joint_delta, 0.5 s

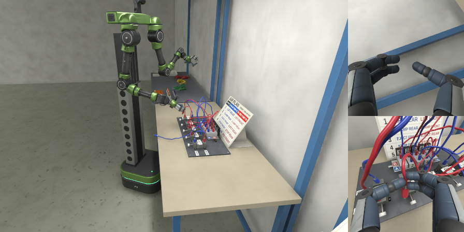R joints -3 -21 99 68 -48 20, 496 -112 165, 88 11 -45, 18 -98 10, 0, tips 0 -9 128, 12 8 130, -12 8 130. L joints 74 13 115 40 -101 -80, 407 609 462, 97 -18 -16, -7 41 -91, 23, tips 0 21 130, 12 -20 130, -12 -20 131. Torso joints 840. Base. Camera 956 -1629 804, -32 86 -40, 94 35 0

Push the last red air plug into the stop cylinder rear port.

R458631214875574023501t500513491i500490494m500489494 L500500500500500500501t500501500i500500500m500500500 B500500500
